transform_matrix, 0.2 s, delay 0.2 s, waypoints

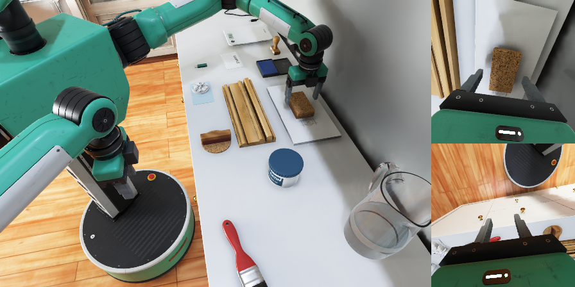R 398 -75 179, 1 0 -100, -70 71 -1, 50. L 561 526 60, 0 0 -100, 71 71 0, 90. Camera 756 -192 655, -42 50 -76, 81 58 -7
right matrix: -0.713 -0.701 0.009 0.398 -0.701 0.713 0.000 -0.075 -0.006 -0.006 -1.000 0.179; gripper: 0.050
left matrix: -0.708 0.706 -0.001 0.561 0.706 0.708 -0.004 0.526 -0.002 -0.004 -1.000 0.060; gripper: 0.090

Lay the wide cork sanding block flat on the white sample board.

right matrix: -0.718 -0.696 0.006 0.398 -0.696 0.718 -0.004 -0.076 -0.001 -0.007 -1.000 0.179
left matrix: -0.707 0.707 -0.002 0.536 0.707 0.707 -0.010 0.512 -0.006 -0.008 -1.000 0.148
